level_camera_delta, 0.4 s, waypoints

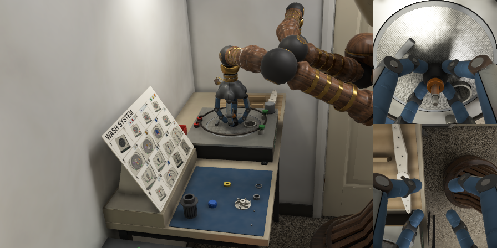R 462 631 1834, 0 100 0, 49 0 -87, 68, tips 0 -43 179, 44 1 178, 0 44 179, -44 0 179. L 131 723 1539, 0 100 0, 28 0 96, 40, tips 0 30 179, 29 0 179, 0 -30 178, -30 -1 179. Camera 1679, -4 43 90, 100 10 0

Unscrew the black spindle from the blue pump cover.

R500500500500500500501t500499500i500500500m501499500 L500501499500535501511t500507500i507500500m500493500r493500500
